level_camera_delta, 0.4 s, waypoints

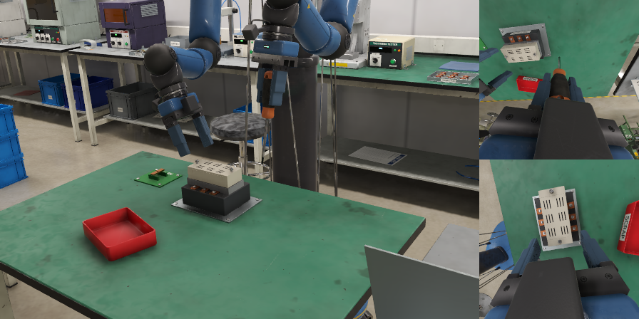R -129 418 1182, 33 90 -28, -59 -3 -81, 76. L 48 287 1090, -17 97 -16, 61 -3 -80, 31. Base. Camera 560, -2 36 93, 100 5 0

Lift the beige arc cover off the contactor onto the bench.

R522505485505500500500 L562502480487502511469 B500500500
